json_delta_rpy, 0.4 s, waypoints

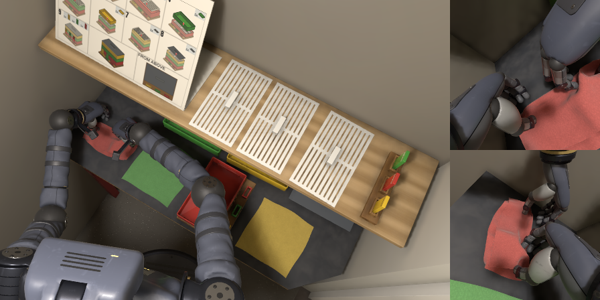R 572 184 743, -1 0 -100, 52 85 0, 35, tips 15 22 125, 21 72 125, 4 72 125, -12 72 122, -28 74 109. L 625 292 743, -1 0 -100, -93 37 1, 34, tips 15 -22 124, 21 -72 126, 4 -71 125, -13 -72 122, -28 -74 109. Base. Camera 86 -214 2115, 35 3 -94, 15 -99 3

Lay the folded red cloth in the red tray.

{"right": {"position": {"x": 0.1, "y": 0.1, "z": -4.2}, "rotation": {"roll": 0.0, "pitch": 0.0, "yaw": 0.3}, "thumb": {"thumb_x": 0.1, "thumb_y": 0.0, "thumb_z": -0.5}, "index": {"index_x": 0.0, "index_y": 0.1, "index_z": 0.0}, "middle": {"middle_x": 0.0, "middle_y": 0.4, "middle_z": 0.3}, "ring": {"ring_x": 0.0, "ring_y": 0.1, "ring_z": 0.0}, "little": {"little_x": 0.7, "little_y": 0.5, "little_z": 0.0}}, "left": {"position": {"x": 0.2, "y": 0.1, "z": -4.2}, "rotation": {"roll": 0.0, "pitch": -0.1, "yaw": 0.0}, "grip": 0.37, "thumb": {"thumb_x": 0.4, "thumb_y": 0.4, "thumb_z": 0.3}, "index": {"index_x": 0.0, "index_y": -0.2, "index_z": 0.0}, "middle": {"middle_x": 0.0, "middle_y": 0.1, "middle_z": 0.0}, "ring": {"ring_x": 0.0, "ring_y": -0.1, "ring_z": 0.0}, "little": {"little_x": 0.0, "little_y": -0.1, "little_z": 0.0}}}
